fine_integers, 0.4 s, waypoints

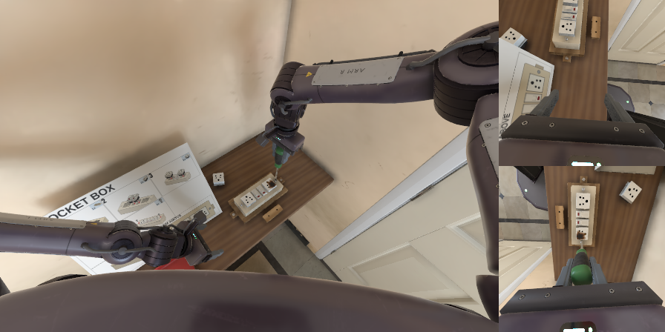R 543 -64 206, 0 -1 -100, 66 75 -1, 29. L 293 138 92, 32 -37 -87, -75 -66 0, 88. Base. Head 4 57. Camera 125 7 775, 55 4 -84, 7 -100 0
54345,-6420,20587,11099,29367,-107,2889,29278,13845,9166,26010,-11724,6775,8827,0,0,0,697,9874

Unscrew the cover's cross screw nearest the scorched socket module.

54269,-6370,20322,-3283,31246,-73,0,29309,13822,9174,26010,-11725,6776,8827,-2,-2,-2,690,9873
